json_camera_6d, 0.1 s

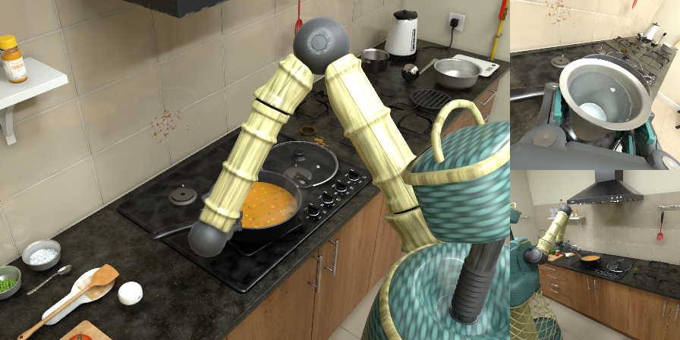R -86 127 1388, 8 -11 99, 100 3 -8, 70. Base. Camera 1098, -1 -81 -58
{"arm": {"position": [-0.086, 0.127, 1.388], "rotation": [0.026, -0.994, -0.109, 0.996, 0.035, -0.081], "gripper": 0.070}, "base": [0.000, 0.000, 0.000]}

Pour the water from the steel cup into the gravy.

{"arm": {"position": [-0.057, 0.100, 1.424], "rotation": [0.034, -0.996, -0.083, 0.996, 0.040, -0.077], "gripper": 0.060}, "base": [0.000, 0.000, 0.000]}
